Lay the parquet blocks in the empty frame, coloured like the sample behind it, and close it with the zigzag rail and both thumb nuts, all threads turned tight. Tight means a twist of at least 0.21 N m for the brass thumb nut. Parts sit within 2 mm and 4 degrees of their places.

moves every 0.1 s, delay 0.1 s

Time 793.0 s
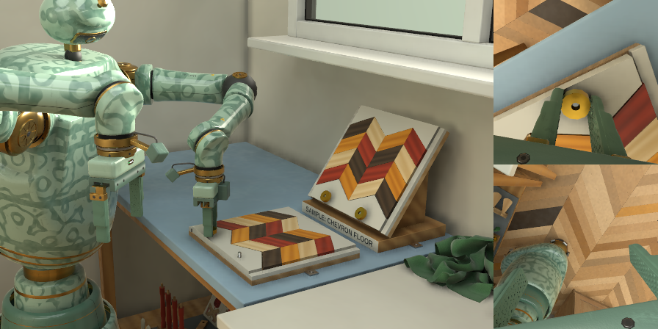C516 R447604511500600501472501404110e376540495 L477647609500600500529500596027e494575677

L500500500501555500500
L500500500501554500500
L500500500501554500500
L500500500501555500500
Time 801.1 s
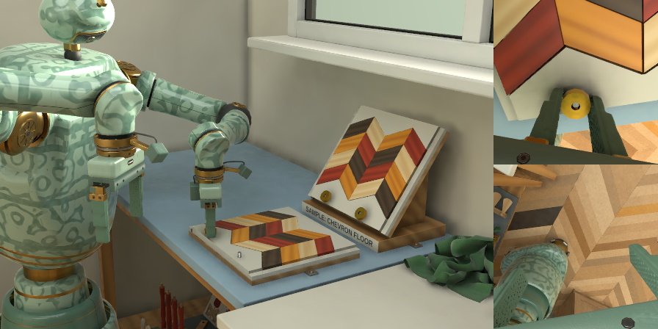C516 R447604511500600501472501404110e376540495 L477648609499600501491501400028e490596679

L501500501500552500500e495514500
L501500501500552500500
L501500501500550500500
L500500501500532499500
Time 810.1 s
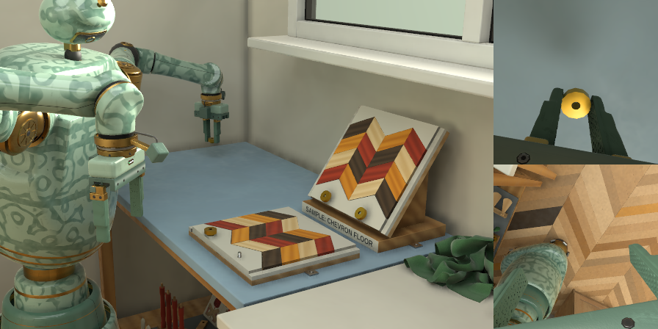C516 R447604511500600500472501404110e377540495 L469639784500600501584501446028e404565760

L511500447499479500500
L511500446499480500500e508492500
L511500446499480500500e511494500
L511500447499480500500e515496501
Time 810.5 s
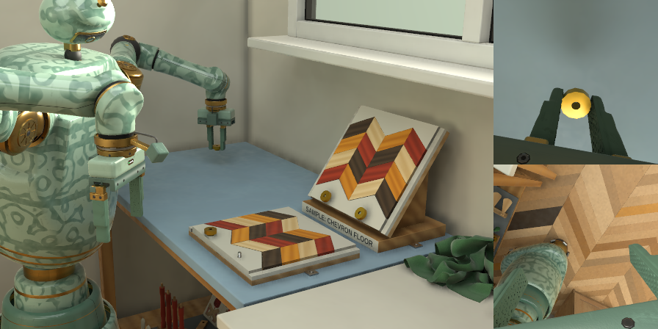C516 R447604511500600500472501404110e377540495 L474639761500600501597500475028e405560759

L510500447499480500500e518498501
L509500447499480500500e522500501
L509500447499479500500e527503500
L510499448499479500500e529506500
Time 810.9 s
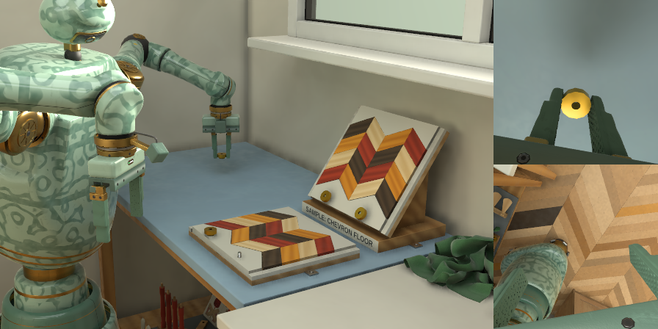C516 R447604511500600500472501404110e377540495 L479639738500600500600500505028e413559760

L509500448499480500500e532511499
L508500448500480500500e537515497
L508500447499479500500e539519495
L508499447499480500500
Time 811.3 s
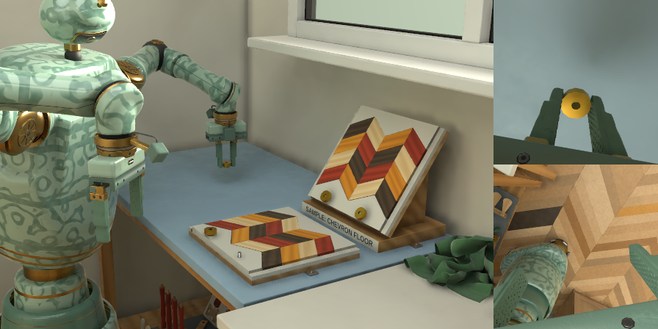C516 R447604511500600500472501404110e377540495 L483640714500600501594500535028e428563759

L508499448499480500500
L508500448499479500500
L507500448500479500500
L507499448500480499500
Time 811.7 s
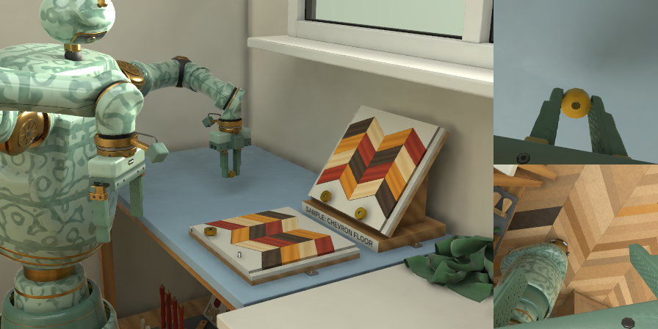C516 R447604511500600500472501404110e377540495 L487640691500600500578500562028e447575754

L507499447499480499500e545521466
L506499447499479500500
L505499447499479500500
L505499448499480500500
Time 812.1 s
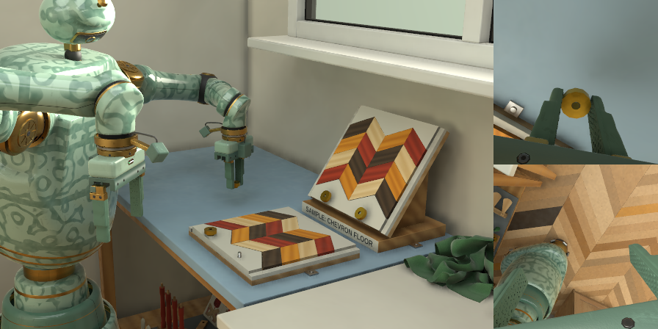C516 R447604511500600500472500404110e377540495 L490640668500600501556499583028e468585739

L506499447499480500500
L505499448499480500500
L504499448499479500500
L504499447499479500500
